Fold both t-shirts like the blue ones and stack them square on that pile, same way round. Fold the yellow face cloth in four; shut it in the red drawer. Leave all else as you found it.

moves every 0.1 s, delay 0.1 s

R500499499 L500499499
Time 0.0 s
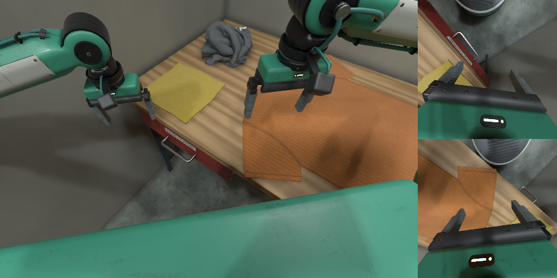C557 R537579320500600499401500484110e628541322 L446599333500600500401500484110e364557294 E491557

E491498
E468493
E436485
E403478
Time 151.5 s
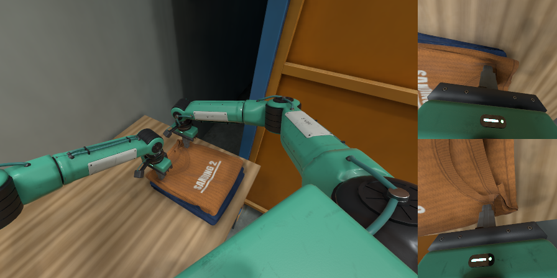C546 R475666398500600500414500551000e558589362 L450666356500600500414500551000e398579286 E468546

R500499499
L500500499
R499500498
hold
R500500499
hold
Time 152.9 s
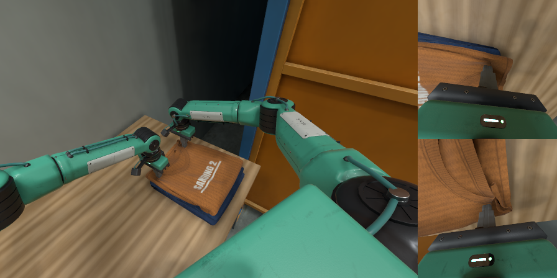C546 R472667401500600500414500551000e554589362 L447667359500600500414500551000e398579286 E468546

R494499503 L493500503
R494500503 L494500503
R495500502 L495500502
L497499500
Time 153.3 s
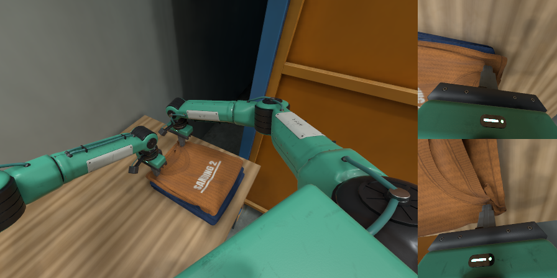C546 R469668403500600500414500551000e549590362 L444667361500600500414500551000e398580286 E468546

R499499499 L499499499
hold
hold
hold
R500493499 L499494499
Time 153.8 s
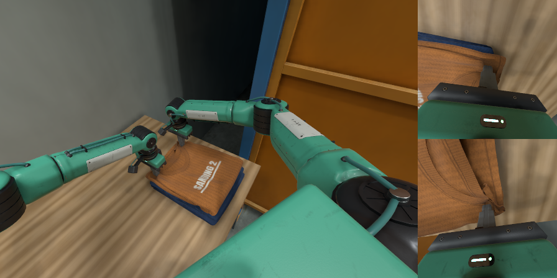C546 R468668403500600500414500551000e549590362 L443667361500600500414500551000e398580286 E468546

R500487498 L499487499
R500479498 L500479498
R500473498500500500510 L499474498500500500510
R498470496500500500509 L497472496500500500509
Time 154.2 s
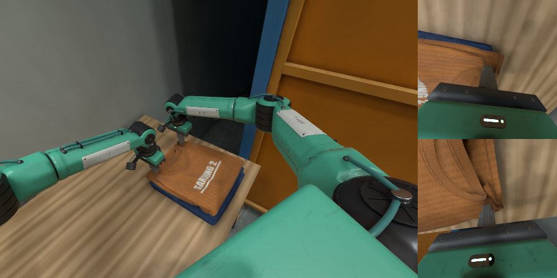C546 R469661403500600500414500551000e550588362 L444661361500600500414500551000e397577286 E468546

R496472493500500500524 L496472492500500500524e490483497
R493473489 L494473488e488482496
R492475486500500500524 L492475486500500500511
R493480487 L493481487
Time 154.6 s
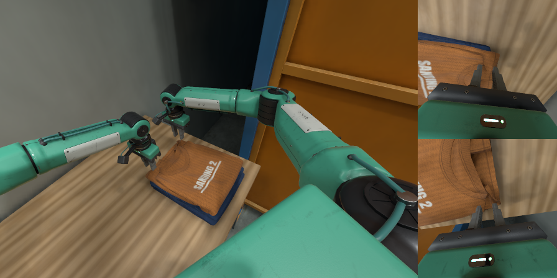C546 R466649400500600500414500551033e552582364 L441649358500600500414500551033e392569284 E468546

R495487490 L494488490
R498494494 L497494494
hold
hold
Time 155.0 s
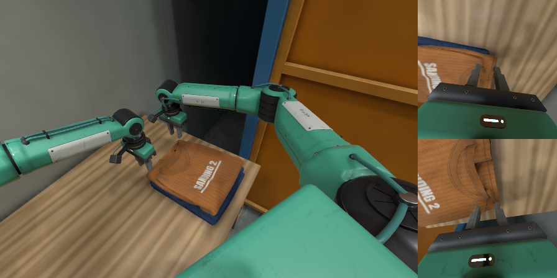C546 R465645397500600500414500551033e552580364 L440644355500600500414500551033e387566282 E468546

R503502500500500500494 L503502499500500500494
R506505500501500500478 L507505500500500500479
R511511501 L512510501
R515516501500500500489 L515515501501500500488
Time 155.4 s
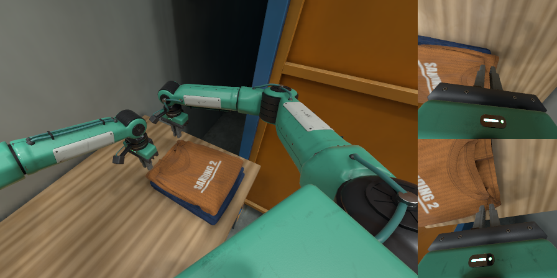C546 R468648397500600501414500551011e554581364 L443647355500600500414500551012e390568283 E468546

R515519501 L515519500
R513519501 L513521500
R510521500 L511522499e513512506
R507522499 L508523498
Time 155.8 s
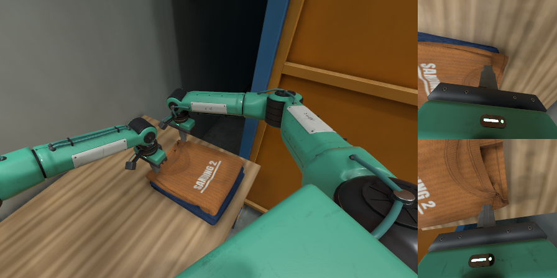C546 R473656398500600500414500551000e557584363 L448655356500600500414500551000e393572285 E468546

R505522498 L505522498
R504522498 L504522497
R502516498 L502516498
R501510498 L501510498
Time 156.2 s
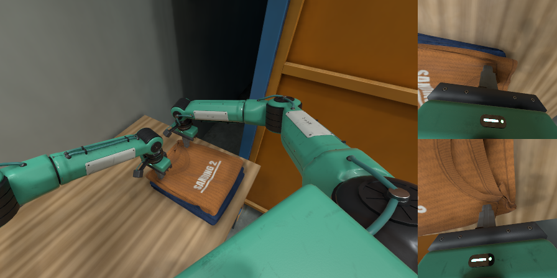C546 R475667398500600500414500551000e558589362 L450666355500600500414500551000e397579286 E468546

R500504498
hold
hold
L500500499
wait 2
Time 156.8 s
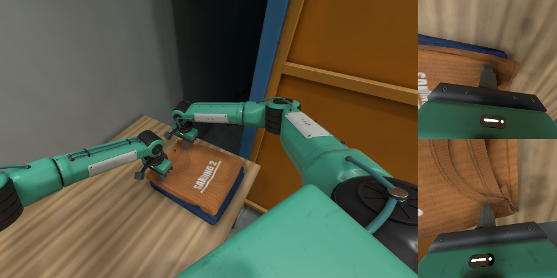C546 R475668398500600500414500551000e558590362 L450667356500600500414500551000e398580286 E468546

hold
R500500499 L500501498
R500502499 L500503499
R500503499 L500504499
R500499499 L500499499
hold
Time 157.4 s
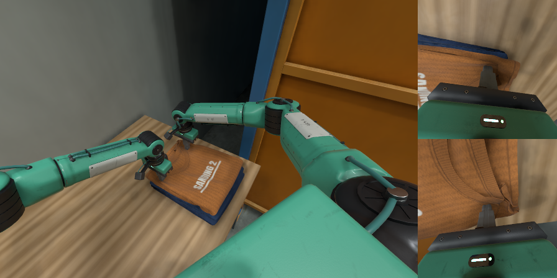C546 R475668398500600500414500551000e557590362 L450668356500600500414500551000e398580286 E468546

hold
L500500498
hold
hold
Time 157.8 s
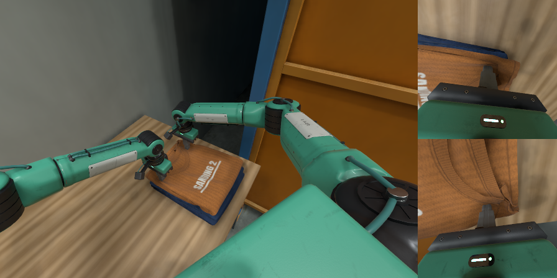C546 R475668398500600500414500551000e558590362 L450667356500600500414500551000e398580286 E468546

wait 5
R499500499 L499500499
R497500500 L497500500
R496500501 L496500501
R495499502 L495500502
R495500503 L494500503
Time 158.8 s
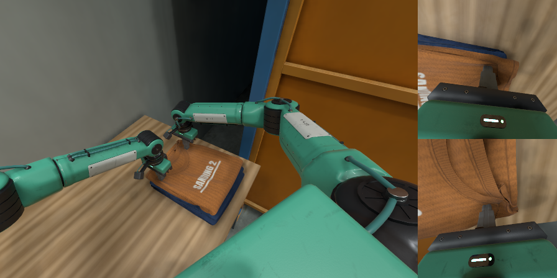C546 R474668399500600500414500551000e556590362 L450667356500600500414500551000e398580286 E468546

R494500503 L494500503
R494499503 L494500503
R494499503 L494500503
R495500503 L494500502
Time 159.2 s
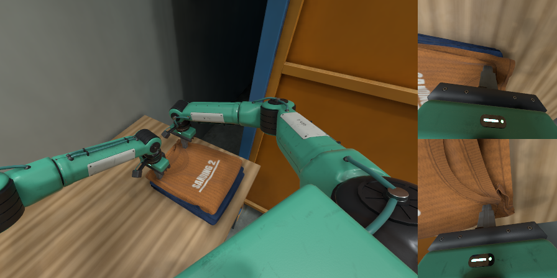C546 R472668400500600500414500551000e553590362 L447667358500600500414500551000e398581286 E468546

R495500502 L494500502
R494499502 L494500503
R495499502 L495500503
R495500502 L496500502
